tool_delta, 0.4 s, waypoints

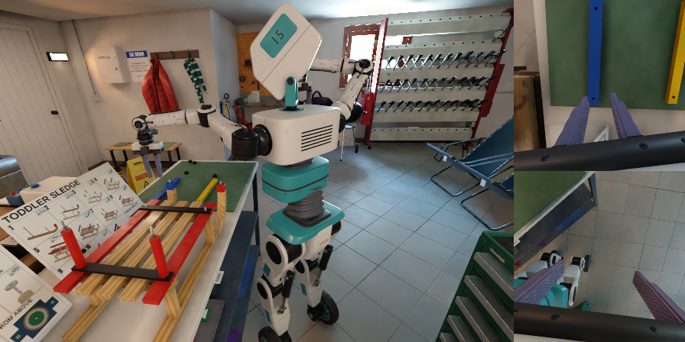R 226 236 1319, 0 100 0, 81 0 59, 128. L -518 455 1042, 1 100 3, 100 -1 2, 38. Base. Camera 602, -2 40 92, 100 4 0

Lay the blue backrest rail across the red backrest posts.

R500500500 L554492563500496521501 B500500500
